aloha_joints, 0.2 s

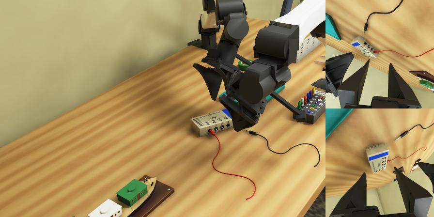R joints 53 55 39 54 115 58, 451 149 75, 62 12 -77, 13 96 25, 75. L joints -8 47 50 81 47 -67, 522 278 87, 12 -67 -73, 88 42 -24, 52. Camera 1193 852 629, -52 -70 -49, -77 63 -8
[-0.141, 0.821, 0.879, 1.407, 0.818, -1.164, 0.69, 0.918, 0.967, 0.684, 0.941, 2.006, 1.016, 1.00]

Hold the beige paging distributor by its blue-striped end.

[-0.145, 0.840, 0.851, 1.432, 0.801, -1.203, 0.69, 0.925, 0.995, 0.636, 0.959, 2.010, 1.021, 1.00]
